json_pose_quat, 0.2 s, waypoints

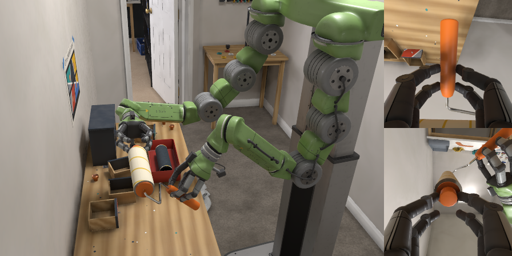R 615 37 353, 7 100 1, -99 8 -8, 29, tips 19 -21 147, 18 23 147, -18 22 147, -18 -23 147. L 519 160 240, 61 -5 -79, 9 100 0, 21, tips 18 18 146, 18 -18 146, -18 -19 146, -18 18 146. Base. Camera 763 1011 938, -28 -83 -48, -95 31 1
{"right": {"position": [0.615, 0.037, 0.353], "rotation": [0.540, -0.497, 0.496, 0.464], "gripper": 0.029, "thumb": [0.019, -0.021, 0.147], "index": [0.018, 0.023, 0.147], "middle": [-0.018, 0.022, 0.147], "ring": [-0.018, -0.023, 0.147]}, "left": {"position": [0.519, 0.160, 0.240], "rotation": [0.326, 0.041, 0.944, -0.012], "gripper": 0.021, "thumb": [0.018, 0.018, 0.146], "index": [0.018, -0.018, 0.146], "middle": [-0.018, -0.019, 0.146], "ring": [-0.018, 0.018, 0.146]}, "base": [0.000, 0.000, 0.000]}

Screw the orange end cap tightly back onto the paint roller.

{"right": {"rotation": [0.539, -0.497, 0.496, 0.466], "gripper": 0.011, "thumb": [0.018, -0.016, 0.147], "index": [0.018, 0.018, 0.146], "middle": [-0.018, 0.013, 0.147], "ring": [-0.018, -0.015, 0.147]}, "left": {"position": [0.519, 0.160, 0.241], "rotation": [0.326, 0.039, 0.944, -0.013], "gripper": 0.006, "thumb": [0.018, -0.005, 0.135], "index": [0.019, 0.015, 0.128], "middle": [-0.019, 0.018, 0.126], "ring": [-0.017, -0.019, 0.124]}, "base": [-0.001, 0.000, 0.000]}
